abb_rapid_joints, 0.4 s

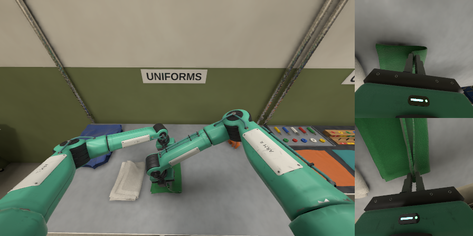R joints 81 0 -117 100 77 -78 -75, 401 50 883, 3 -23 -97, 1 -97 23, 11. L joints 63 26 -86 86 -105 70 60, 585 48 879, -4 -23 -97, 2 -97 23, 8. Torso joints 758. Base. Head 0 40. Camera 142 1 1558, 76 0 -65, 0 -100 0
T_ROB_R: MoveAbsJ [81.2,-0.4,-117.4,100.0,77.3,-78.4,-75.3], vmax, fine, tool0;
T_ROB_R: g_MoveTo 10.6;
T_ROB_L: MoveAbsJ [63.3,25.9,-86.3,86.3,-104.7,69.8,59.8], vmax, fine, tool0;
T_ROB_L: g_MoveTo 7.8;
Set_torso [757.9];
Set_base [0.0,0.0,0.0];
Set_head [0.0,39.9];

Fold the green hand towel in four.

T_ROB_R: MoveAbsJ [77.5,-7.9,-118.7,89.9,78.6,-81.2,-77.0], vmax, fine, tool0;
T_ROB_R: g_MoveTo 5.2;
T_ROB_L: MoveAbsJ [59.4,30.7,-85.1,85.8,-103.4,64.1,53.6], vmax, fine, tool0;
T_ROB_L: g_MoveTo 5.8;
Set_base [0.0,0.2,0.0];
